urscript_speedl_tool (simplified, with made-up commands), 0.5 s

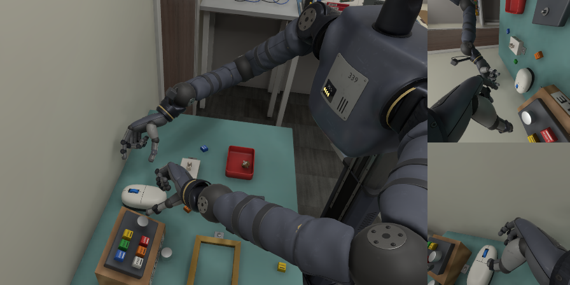R -172 676 664, -7 64 -76, -100 0 9, 40, tips 15 9 124, 15 84 126, 7 43 74, -10 40 66, -21 39 59. L -99 636 501, -80 60 7, -9 0 -100, 59, tips 15 3 125, 15 -97 125, 6 -43 74, -10 -40 66, -22 -39 59. Camera 797, 4 68 74, 100 -6 0

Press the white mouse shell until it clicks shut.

halt
